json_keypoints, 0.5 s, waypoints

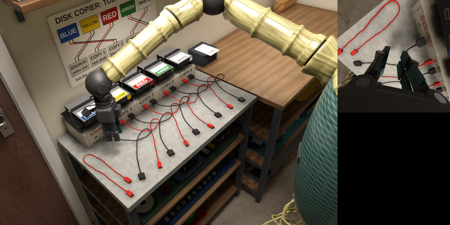R 829 -14 100, -1 -1 -100, 32 -95 1, 30. Camera 310 626 861, 31 -69 -65, -93 -35 -7
{"arm": {"points": [830.7, -12.5, 219.7, 821.6, 10.0, 99.6, 837.4, -37.5, 99.9]}}

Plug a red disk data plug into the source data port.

{"arm": {"points": [791.0, 29.2, 217.3, 768.2, 35.5, 97.1, 816.4, 21.8, 97.6]}}
